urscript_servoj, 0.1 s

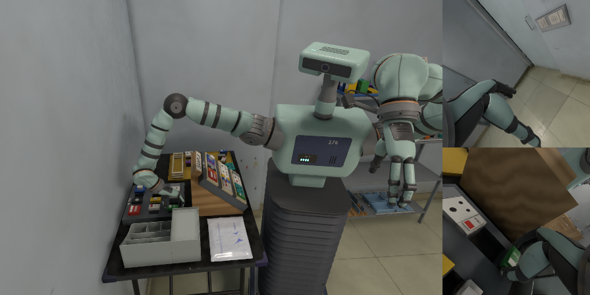R joints -29 117 -36 91 -30 72 -7, 152 -554 58, 0 0 -100, -24 97 0, 39, tips 13 13 104, 18 64 105, 3 65 105. L joints 135 40 -83 74 127 -105 97, 533 -6 502, 0 0 -100, -100 0 0, 81, tips 13 10 103, 18 -89 104, 3 -90 105. Torso joints 221. Base. Camera 956 -258 783, -88 -10 -47, -12 99 1
servoj([-0.5130, 2.0439, -0.6303, 1.5967, -0.5180, 1.2567, -0.1261]) # right
rq_move(130) # right
set_thumb([0.013, 0.013, 0.104]) # right
set_index([0.018, 0.064, 0.105]) # right
set_middle([0.003, 0.065, 0.105]) # right
servoj([2.3640, 0.6902, -1.4407, 1.2923, 2.2217, -1.8314, 1.6973]) # left
rq_move(0) # left
set_thumb([0.013, 0.010, 0.103]) # left
set_index([0.018, -0.089, 0.104]) # left
set_middle([0.003, -0.090, 0.105]) # left
set_torso([0.221])
set_base([0.000, 0.000, 0.0000])

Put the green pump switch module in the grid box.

servoj([-0.5134, 1.9990, -0.6010, 1.5774, -0.5693, 1.2559, -0.0924]) # right
rq_move(178) # right
set_thumb([0.015, 0.047, 0.094]) # right
set_index([0.017, 0.042, 0.099]) # right
set_middle([0.004, 0.053, 0.102]) # right
servoj([2.3652, 0.6881, -1.4409, 1.2901, 2.2224, -1.8325, 1.6975]) # left
